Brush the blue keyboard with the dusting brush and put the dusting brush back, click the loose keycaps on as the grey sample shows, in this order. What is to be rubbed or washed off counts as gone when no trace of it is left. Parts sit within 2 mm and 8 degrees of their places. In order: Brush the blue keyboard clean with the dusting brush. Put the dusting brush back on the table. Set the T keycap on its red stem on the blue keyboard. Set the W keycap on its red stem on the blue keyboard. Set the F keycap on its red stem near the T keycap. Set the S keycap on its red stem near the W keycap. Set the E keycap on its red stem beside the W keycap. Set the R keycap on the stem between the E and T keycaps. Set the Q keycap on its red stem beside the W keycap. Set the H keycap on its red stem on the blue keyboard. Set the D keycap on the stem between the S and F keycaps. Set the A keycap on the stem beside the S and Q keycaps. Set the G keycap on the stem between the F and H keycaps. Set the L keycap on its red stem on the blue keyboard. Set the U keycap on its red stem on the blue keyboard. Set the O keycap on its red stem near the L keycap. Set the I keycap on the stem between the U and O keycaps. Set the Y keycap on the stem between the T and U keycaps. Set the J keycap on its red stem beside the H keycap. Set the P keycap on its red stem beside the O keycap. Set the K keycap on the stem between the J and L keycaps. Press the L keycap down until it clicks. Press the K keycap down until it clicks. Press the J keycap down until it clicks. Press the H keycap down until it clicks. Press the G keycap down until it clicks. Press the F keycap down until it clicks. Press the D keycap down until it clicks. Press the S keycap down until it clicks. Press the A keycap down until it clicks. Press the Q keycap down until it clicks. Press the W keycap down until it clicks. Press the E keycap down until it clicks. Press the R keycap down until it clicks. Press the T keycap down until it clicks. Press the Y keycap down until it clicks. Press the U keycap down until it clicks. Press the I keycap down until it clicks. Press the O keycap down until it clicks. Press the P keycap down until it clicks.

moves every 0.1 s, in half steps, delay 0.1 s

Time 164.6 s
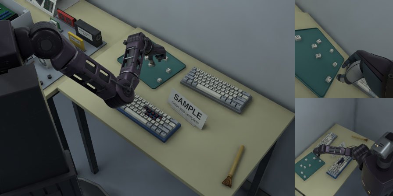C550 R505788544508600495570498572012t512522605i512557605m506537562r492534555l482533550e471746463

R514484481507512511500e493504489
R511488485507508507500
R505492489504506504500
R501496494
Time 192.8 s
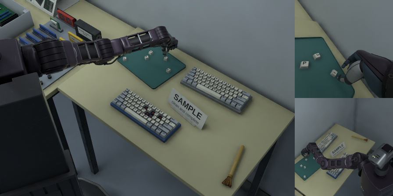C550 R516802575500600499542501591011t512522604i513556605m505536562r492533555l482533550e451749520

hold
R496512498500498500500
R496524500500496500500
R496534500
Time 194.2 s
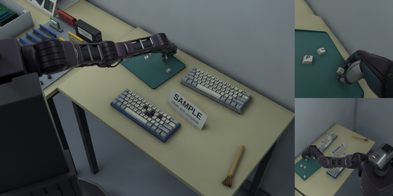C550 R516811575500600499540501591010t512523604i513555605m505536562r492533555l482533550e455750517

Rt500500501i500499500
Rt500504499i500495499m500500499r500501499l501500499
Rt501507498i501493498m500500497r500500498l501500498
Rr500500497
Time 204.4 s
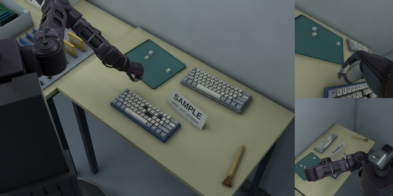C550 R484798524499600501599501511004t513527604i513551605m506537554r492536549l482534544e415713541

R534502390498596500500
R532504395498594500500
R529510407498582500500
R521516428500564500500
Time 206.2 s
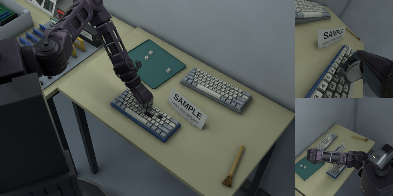C550 R493804497500600501576501435004t513527604i513551605m506537554r492536549l482534544e442709539

hold
hold
Rt500505499i500496499
Rt500501500i500499500
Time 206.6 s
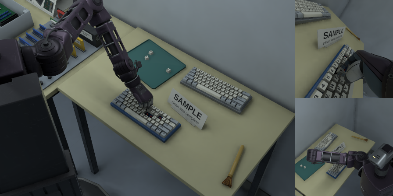C550 R493804497500600501576501435004t513527604i513551605m506537554r492536549l482534544e442709539

Rt500498500i500502500
Rt500498500i500503500
Ri500502500
hold
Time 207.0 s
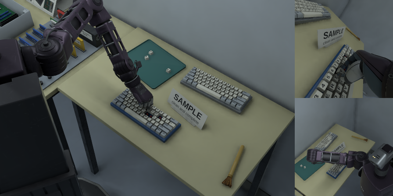C550 R493804497500600501576501435008t513524604i513552605m506537554r492536549l482534544e442709539

R500498500i500501500
R500492502
R499484512500496500500i499502500
R499476534500484500500t500499500m500501503r500500502l500499502
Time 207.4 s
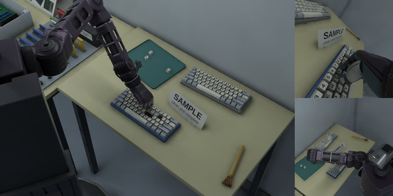C550 R493803497500600501576501435008t513524604i513553605m506537554r492536549l482534544e442707539

R502472564500468498500i500502500l501498503
R503478600500452498500i500502501m499499505r500498503l500499504
R506486626500440500500m499499503r500498503l500500503
R507494640500432500500t500499500r500500503l500500502
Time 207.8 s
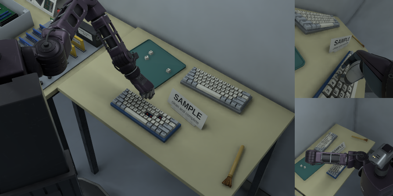C550 R494799512500600500590500456010t513524604i513556605m505537559r492534551l482533547e433704541

R507496644500430500500m500500502r500500503e472498505
R508498646502430500500l501500501
R507498644502430500500m500500502
R507500644502430500500m500500502r500500501l500500501
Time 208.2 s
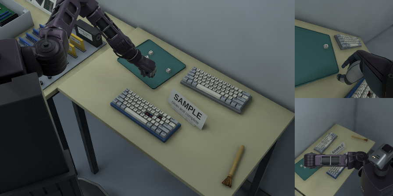C550 R496798541499600500600501501011t512523604i513557606m505537561r492534555l482533549e429704542

R507500644502430500500
R507504642502432500500
R508506630502436500500
R508510608502448500500e565526484
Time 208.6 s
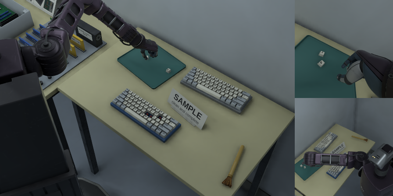C550 R497799570499600499588501547011t512523604i513556606m505537562r492534555l482532550e438705540

R507514580504460500500e541542486
R504516546502476500500e517544490
R500514520e506536495
R500508504502498500500e502518496
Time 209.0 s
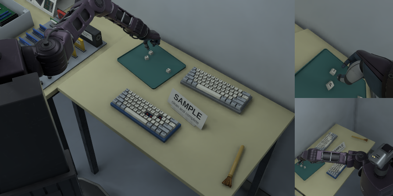C550 R498802584500600499574501567011t512523604i513556606m505537562r492534555l482532550e444712538

Re502510498
hold
hold
hold
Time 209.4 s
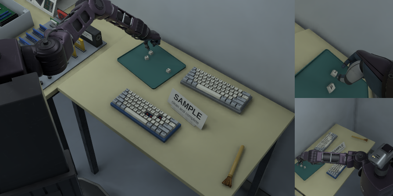C550 R498803585500600500574500567011t512523604i513556606m505537562r492534555l482532550e444713538

R498510498
R496522498500498500500
R498534498
R498536498
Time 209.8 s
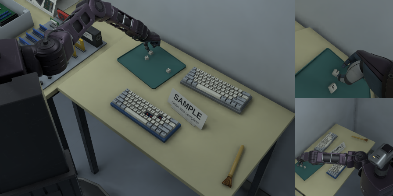C550 R498807585500600500574501568011t512523604i513556606m505537562r492534555l482532550e444717537

R498530498
R498518498e495532494
hold
hold
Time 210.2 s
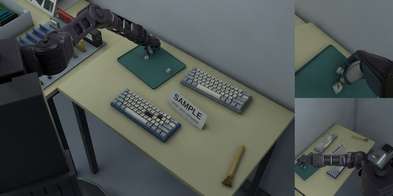C550 R498811585500600500573501568011t512523604i513556606m505537562r492534555l482532550e443723536

hold
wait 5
Rt500504501i500494500
hold
Rt500504500
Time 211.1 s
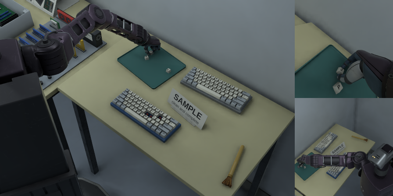C550 R498811585500600500574500568007t512525605i513552606m505537562r492534555l482532550e443723536

Rt501504499i501495499
R498494496t501508497i502491497m500500498r500500498l501501498
R498488496m500500497
R497476490t500508498r500500497l501500498e483486508
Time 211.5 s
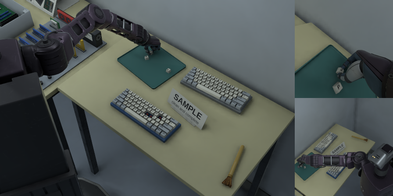C550 R498811585500600500574500568004t513527604i514550605m505537561r492534554l482533549e443723536

R496460480m500500497l500500498e467478515
R494450456500498500500r500500498l500500498e448478519
R495446424t501508498m500500497r500500498l500500498e433478516
R494454392500496500500
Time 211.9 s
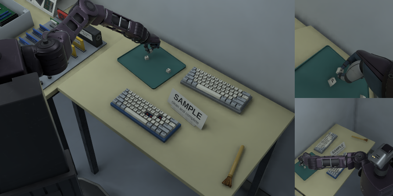C550 R498802577499600500573501568004t512527604i514550605m505537557r492534551l482533546e433718540

R494470366500496500500m500500497r500500498l500501498
R494486352500494500500
R496496346498494500500e489534493
R493500344498494500500t502508498r500501499e507540489
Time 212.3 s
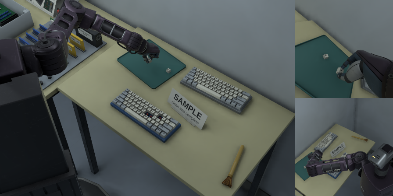C550 R497798554500600501571500571004t512527604i514550605m505537555r492534550l482534544e425721540

R491502344e525542486
R491504344498496502500e545540484
R493502344498494502500e568538480
R496502350e631474482
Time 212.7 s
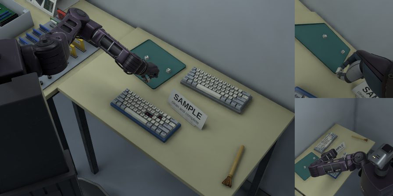C550 R496798520501600500568500573004t513527604i514550605m505537555r492535549l482534544e431730537

R497502364498496502500e698402466
R491508380500496504500e728374427
R486518397500496504500e693414398
R486520417500496504500e639458395
